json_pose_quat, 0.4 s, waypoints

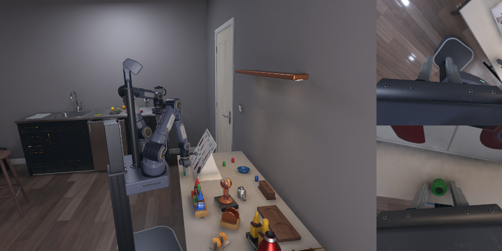R 320 -11 16, 0 0 -100, -2 -100 0, 43. L 241 411 328, 1 0 -100, 50 -87 1, 25. Base. Camera -182 -1501 808, 33 91 -26, 94 -35 -4
{"right": {"position": [0.320, -0.011, 0.016], "rotation": [0.001, 1.000, -0.012, 0.001], "gripper": 0.043}, "left": {"position": [0.241, 0.411, 0.328], "rotation": [0.002, 0.966, 0.257, 0.002], "gripper": 0.025}, "base": [0.000, 0.000, 0.000]}

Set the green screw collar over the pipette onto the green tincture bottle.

{"right": {"position": [0.321, -0.011, 0.015], "rotation": [0.001, 1.000, -0.014, 0.000], "gripper": 0.000}}
